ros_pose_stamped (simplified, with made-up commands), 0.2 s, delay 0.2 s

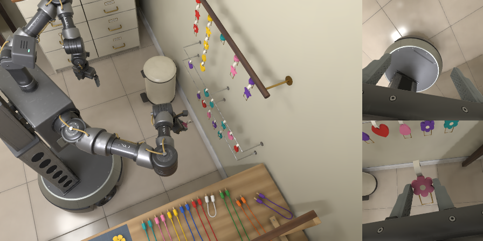R 503 -454 758, 52 -18 -84, -27 -96 3, 37. L 330 121 745, 0 0 -100, 39 -92 0, 110. Base. Camera -25 -883 2085, 36 30 -88, 70 -71 4
right_pose: {position: {x: 0.5033, y: -0.4544, z: 0.7584}, orientation: {x: 0.950, y: -0.128, z: 0.280, w: 0.056}}
right_gripper: {position: 0.0373}
left_pose: {position: {x: 0.3300, y: 0.1206, z: 0.7454}, orientation: {x: -0.980, y: -0.199, z: 0.001, w: 0.000}}
left_gripper: {position: 0.1100}
base: {forward: 0.0000, left: 0.0000, turn_left: 0.000}

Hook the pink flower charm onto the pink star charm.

right_pose: {position: {x: 0.5273, y: -0.4756, z: 0.8545}, orientation: {x: 0.924, y: -0.135, z: 0.351, w: 0.074}}
right_gripper: {position: 0.0365}
left_pose: {position: {x: 0.3300, y: 0.1206, z: 0.7455}, orientation: {x: -0.980, y: -0.199, z: 0.001, w: 0.000}}
base: {forward: 0.0000, left: 0.0000, turn_left: 0.001}
